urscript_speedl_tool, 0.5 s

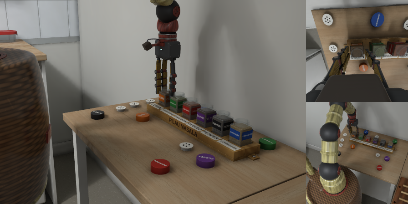R 53 333 1171, 1 100 0, 51 0 -86, 55. Base. Camera 416, 0 31 95, 100 -1 0

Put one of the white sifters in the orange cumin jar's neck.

speedl(in_tool([-0.002, -0.062, -0.127, 0.00, 0.00, 0.00]), a=5)
rq_move(154)
set_base([0.000, 0.000, 0.000])
